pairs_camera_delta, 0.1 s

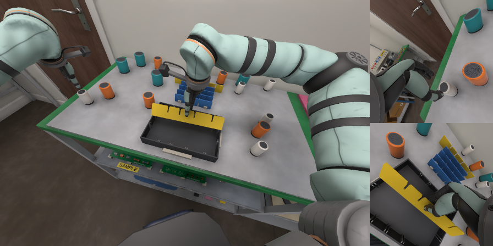R 9 -34 419, -19 89 42, 19 -38 90, 0, tips 13 34 104, 18 43 106, 5 44 105. L -401 -149 449, -8 60 79, 71 59 -38, 42, tips 12 -12 104, 18 -67 105, 4 -67 105. Base. Head -17 38. Camera 413, 8 -60 -79

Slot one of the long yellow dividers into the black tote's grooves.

R: position x=+1 y=+0 z=+5 rotation rx=+1.4 ry=+0.3 rz=+1.2 thumb thumb_x=+5 thumb_y=+28 thumb_z=-16 index index_x=-3 index_y=-22 index_z=-12 middle middle_x=-1 middle_y=-10 middle_z=-5 | L: position x=+0 y=+0 z=+0 grip=+1 thumb thumb_x=+0 thumb_y=+0 thumb_z=+0 index index_x=+0 index_y=+0 index_z=+0 middle middle_x=+0 middle_y=+0 middle_z=+0 | base forward=+0 left=+0 turn_left=+0.0
